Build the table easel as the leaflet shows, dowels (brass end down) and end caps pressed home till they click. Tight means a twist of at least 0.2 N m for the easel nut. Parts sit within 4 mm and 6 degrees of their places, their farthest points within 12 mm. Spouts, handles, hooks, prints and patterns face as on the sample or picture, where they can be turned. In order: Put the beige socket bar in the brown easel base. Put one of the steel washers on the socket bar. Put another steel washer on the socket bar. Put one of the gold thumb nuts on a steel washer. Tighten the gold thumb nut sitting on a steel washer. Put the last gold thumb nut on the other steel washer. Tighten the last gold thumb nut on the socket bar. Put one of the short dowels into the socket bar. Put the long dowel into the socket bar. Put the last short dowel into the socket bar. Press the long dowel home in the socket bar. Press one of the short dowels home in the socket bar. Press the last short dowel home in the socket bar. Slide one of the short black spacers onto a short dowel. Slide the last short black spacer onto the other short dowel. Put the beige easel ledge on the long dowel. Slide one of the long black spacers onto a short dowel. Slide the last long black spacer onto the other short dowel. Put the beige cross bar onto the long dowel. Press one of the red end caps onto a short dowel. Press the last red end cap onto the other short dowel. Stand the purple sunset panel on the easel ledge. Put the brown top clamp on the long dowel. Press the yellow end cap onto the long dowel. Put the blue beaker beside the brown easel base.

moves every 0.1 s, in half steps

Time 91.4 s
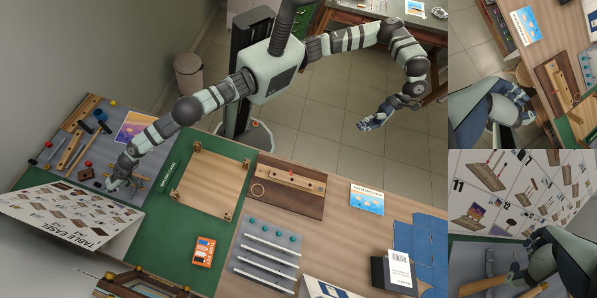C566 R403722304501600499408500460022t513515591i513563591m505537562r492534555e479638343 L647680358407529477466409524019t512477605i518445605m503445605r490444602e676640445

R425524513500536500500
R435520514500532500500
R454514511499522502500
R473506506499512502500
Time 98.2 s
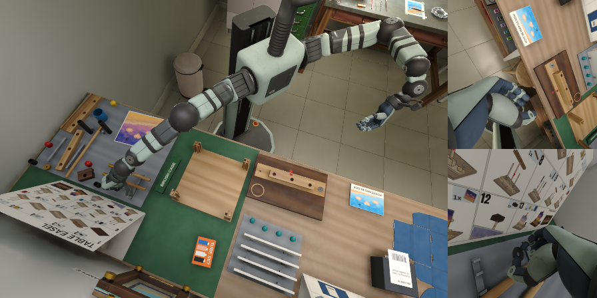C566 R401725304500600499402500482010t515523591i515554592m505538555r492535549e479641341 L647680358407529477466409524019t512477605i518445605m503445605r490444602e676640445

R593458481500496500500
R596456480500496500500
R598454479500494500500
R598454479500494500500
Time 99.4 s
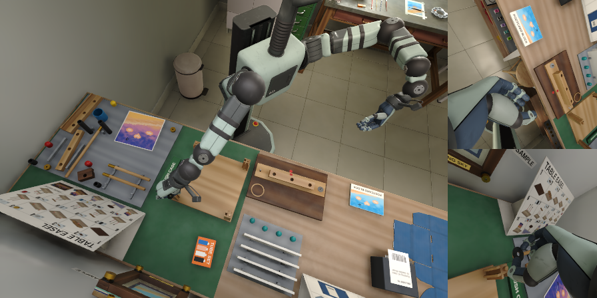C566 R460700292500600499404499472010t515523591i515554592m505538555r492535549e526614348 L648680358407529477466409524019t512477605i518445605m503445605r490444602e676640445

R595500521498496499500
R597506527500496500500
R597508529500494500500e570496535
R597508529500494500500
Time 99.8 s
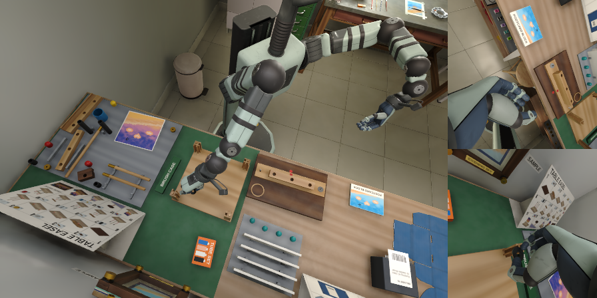C566 R484701297500600498405499467010t515523591i515554592m505538555r492535549e539611356 L648680358407529477466409524019t512477605i518445605m503445605r490444602e676640445

R597508529
R597506529500496500500
R597508529501494498500
R597508529501494498500e529494545
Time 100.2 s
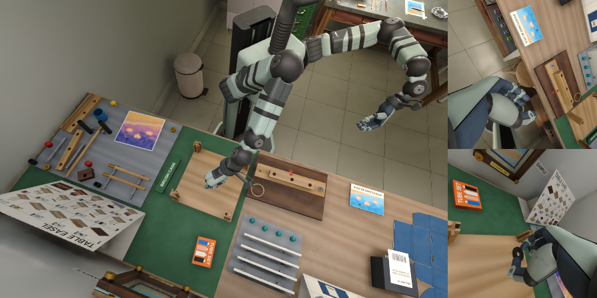C566 R505703303499600498407499464010t515523591i515554592m505538555r492535549e552611365 L648680358407529477466409524019t512477605i518445605m504445605r490444602e676640445

R597508529498496499500e505486539
R595508528498496499500e492484529
R595508528500494500500e488486519
R595508528501494498500e486490507
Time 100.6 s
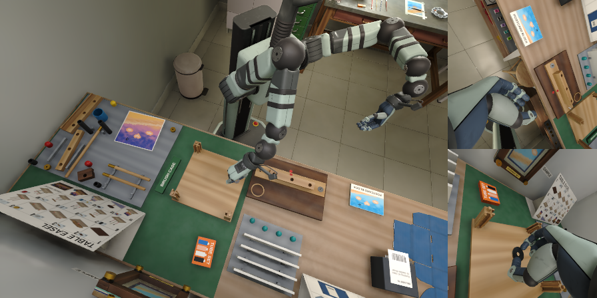C566 R525704309499600497408498461010t515523591i515554592m505538555r492535549e552608373 L648680358407529477466409524019t512477605i518445605m503445605r490444602e676640445

R595510528501494498500e492496499
R588516529500494500500e499504491
R578526536e508510486
R559540541500496500500e508514475
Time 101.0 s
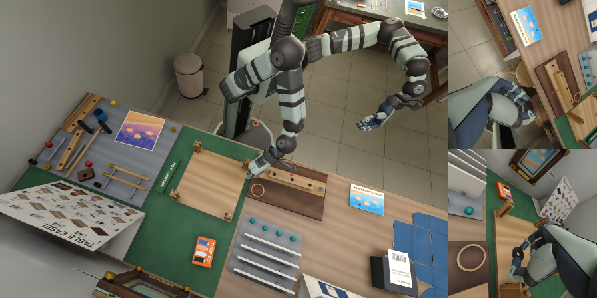C566 R544708315499600497409498458010t515523591i515554592m505538555r492535549e551608372 L648680358407529477466409524019t512477605i518445605m503445605r490444602e676640445

R538550543e514518471
R522556540501496498500
R513556536
R508554532
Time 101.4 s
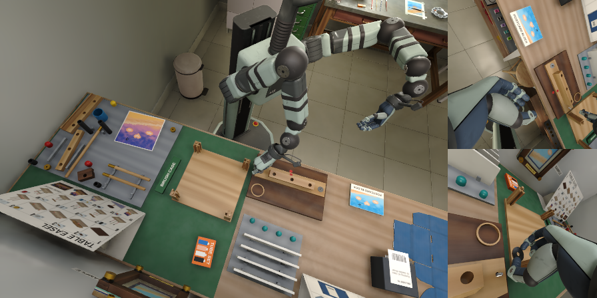C566 R551719324500600497410498455010t515523591i515554592m505538555r492535549e556612367 L648680358407529477466409524019t512477605i518445605m503445605r490444602e676640445

R506546527e523528473
R503534519e511522470
R499522513e504516476
Re501510487
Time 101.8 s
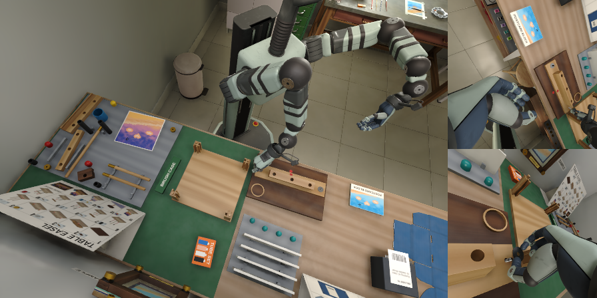C566 R552727328500600497410499455010t515523591i515554592m505538555r492535549e559617362 L648680358407529477466409524019t512477605i518445605m504445605r490444602e676640445

R498502504
hold
hold
hold
hold
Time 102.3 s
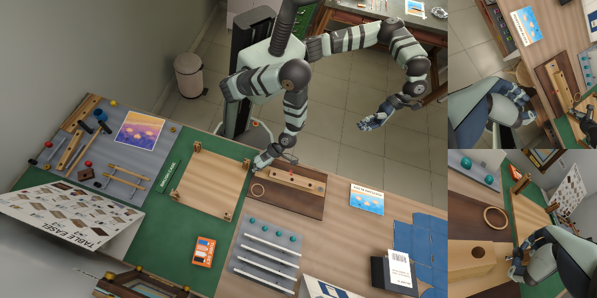C566 R552728328500600497410499455010t515523591i515554592m505538555r492535549e559617362 L648680358407529477466409524019t512477605i518445605m503445605r490444602e676640445

R496500498
R494500498
hold
hold
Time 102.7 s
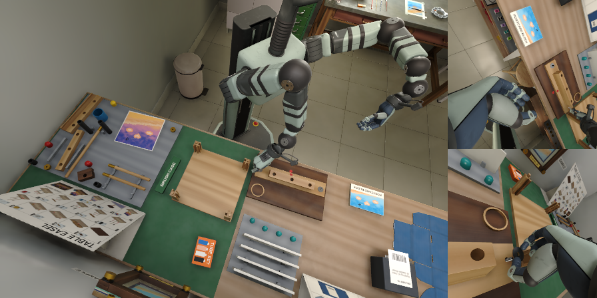C566 R552728328500600497410499456010t515523591i515554592m505538555r492535549e558617362 L648680358407529477466409524019t512477605i518445605m504445605r490444602e676640445

hold
R499500502498498499500
R501502503
R506502502497500501500
R506504502496500500500
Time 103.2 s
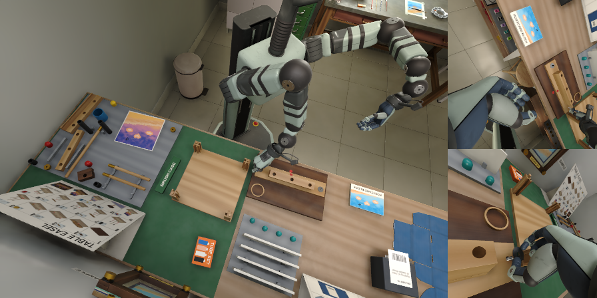C566 R552728328500600496411498455010t515523591i515554592m505538555r492535549e559618362 L648680358407529477466409524019t512477605i518445605m504445605r490444602e676640445

R503506503
R498508504
R499506502
R498506499
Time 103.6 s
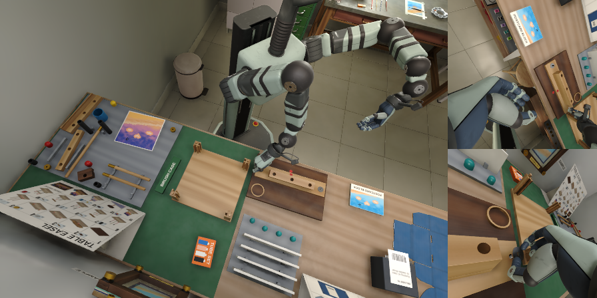C566 R553729328500600494411497455010t515523591i515554592m505538555r492535549e561619362 L648680358407529477466409524019t512477605i518445605m504445605r490444602e676640445

R497504501
R497506501
R497508501
R497510501
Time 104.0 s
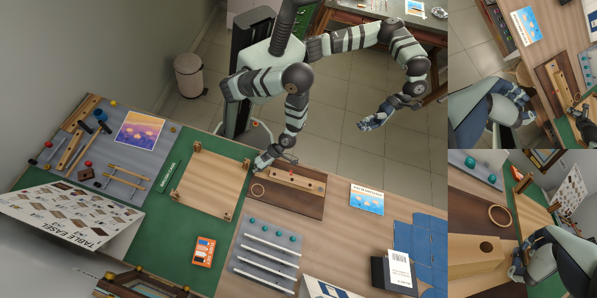C566 R553731328500600494411497455010t515523591i515554592m505538555r492535549e562620361 L648680358407529477466409524019t512477605i518445605m503445605r490444602e676640445

R497510501
R498510499
R497510501
R497508501
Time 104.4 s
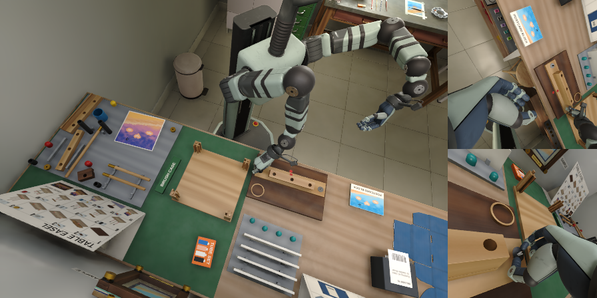C566 R553733328500600494411497455010t515523591i515554592m505538555r492535549e563622360 L648680358407529477466409524019t512477605i518445605m503445605r490444602e676640445

R497506501
hold
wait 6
Rt499503499r500501499
Rt500502500i501497499
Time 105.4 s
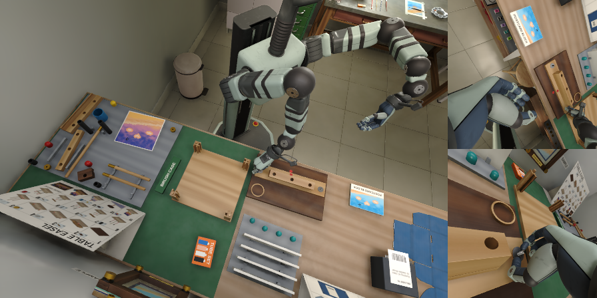C566 R553734328500600494411497455010t515523591i515554592m505538555r492535549e563623360 L648680358407529477466409524019t512477605i518445605m504445605r490444602e676640445

Rt500499500i500500501r500499500
Ri500501500r500499501
Rt500499500
Rt500499500i500502500
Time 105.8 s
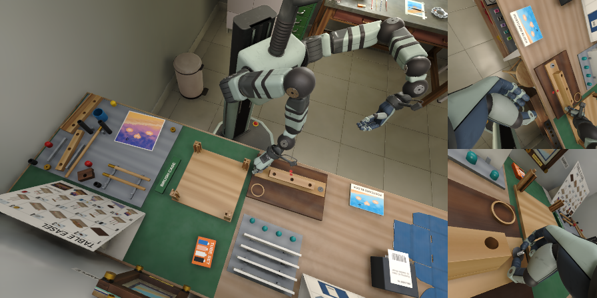C566 R553734328500600494411497455011t514522591i515554592m505538555r492534549e563623360 L648680358407529477466409524019t512477605i518445605m503445605r490444602e676640445

Rt500498500i500503500
Rt499493500i499507500m500500501
Ri498509499m500499504r500500503
Ri498506500m500500505r500499505
Ri499502500m500500505
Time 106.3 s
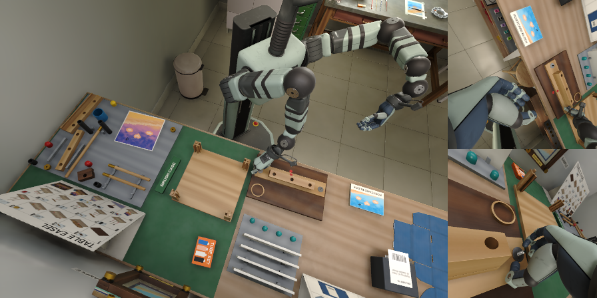C566 R553734328500600494411497455022t514516590i513563592m505537558r492534551e563623360 L648680358407529477466409524019t512477605i518445605m504445605r490444602e676640445

R497494501i500499500m500499504r500500504
R497486501m500499503r500500502
R497474501t500501500i500498499
R497462503t500502500i500499500
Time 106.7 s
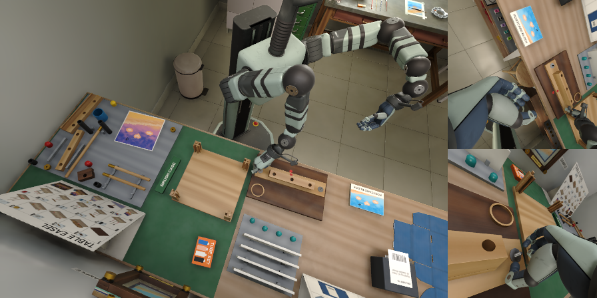C566 R553731328500600494411497455021t513515591i514562592m505536562r492534555e562620361 L648680358407529477466409524019t512477605i518445605m503445605r490444602e676640445

R497454503
R498448504
R498448504
R497448501
